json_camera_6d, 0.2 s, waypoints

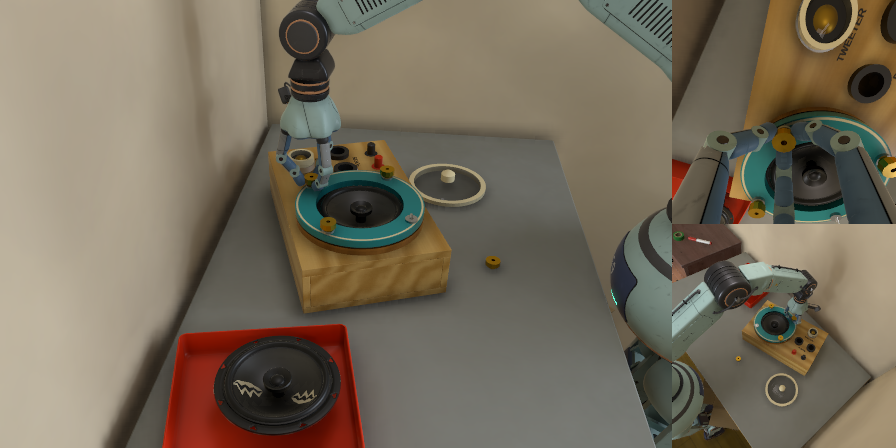R -41 -77 1073, -1 82 57, 100 0 1, 19, tips 0 -17 147, 15 9 146, -15 9 146. Base. Camera 688, 1 -82 -58
{"arm": {"position": [-0.041, -0.077, 1.073], "rotation": [-0.003, -0.573, 0.820, 1.000, 0.003, 0.005], "gripper": 0.019, "thumb": [0.000, -0.017, 0.147], "index": [0.015, 0.009, 0.146], "middle": [-0.015, 0.009, 0.146]}, "base": [0.000, 0.000, 0.000]}

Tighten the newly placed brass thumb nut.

{"arm": {"position": [-0.041, -0.077, 1.073], "rotation": [-0.013, -0.573, 0.820, 1.000, -0.004, 0.014], "gripper": 0.004, "thumb": [0.000, -0.013, 0.145], "index": [0.010, 0.006, 0.144], "middle": [-0.010, 0.005, 0.144]}, "base": [0.000, 0.000, 0.000]}
